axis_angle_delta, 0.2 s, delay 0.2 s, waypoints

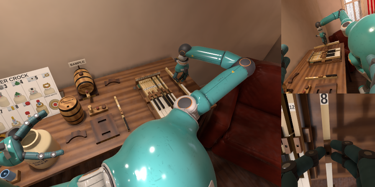R 324 -494 133, -1 -5 -100, -27 -96 6, 7, tips 0 -13 145, 12 12 147, -12 12 146. L 279 273 393, -8 -99 -7, -93 10 -35, 126, tips 0 75 145, 12 -74 147, -12 -74 147. Base. Camera -116 203 893, 51 -42 -75, -64 -77 0

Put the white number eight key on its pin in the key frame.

right position: 2.0 8.7 0.0; rotation: 0.99 -0.16 -0.03 0.7; gripper: 0.0; thumb: 0.0 1.1 -0.5; index: 0.0 -0.9 -0.4; middle: 0.0 -0.8 -0.3
left position: 0.0 0.0 0.0
base: 0.0 0.0 0.0
